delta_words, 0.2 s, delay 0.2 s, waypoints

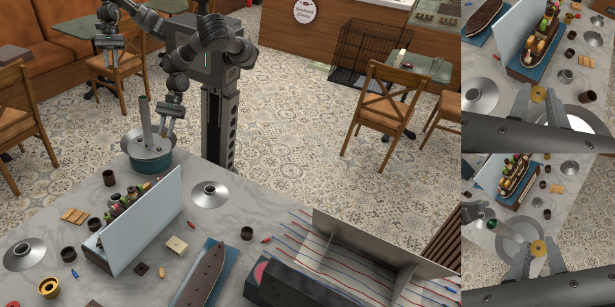R -460 593 1247, 7 79 -61, -99 0 -12, 24. L -220 768 1031, -20 70 -69, -96 0 27, 24. Base. Camera 1036, 3 64 77, 100 -5 0

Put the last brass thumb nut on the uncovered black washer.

R right 1 near 1 tipaway 0 close 9 L right 1 tipaway 0 close 9 B500500485
